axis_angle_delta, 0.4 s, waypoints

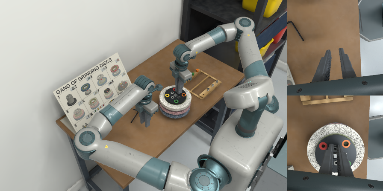R 501 -255 132, 0 0 -100, -95 31 0, 10. L 493 39 147, 0 0 -100, -100 7 0, 22. Base. Camera -75 694 1275, 45 -51 -73, -77 -64 -2

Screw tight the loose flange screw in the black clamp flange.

right position: 0.1 0.0 0.0; rotation: 0.00 -0.01 -1.00 59.2; gripper: 0.0
left position: 0.0 0.0 0.0; rotation: 0.12 -0.53 0.84 0.7
base: 0.0 0.0 0.0
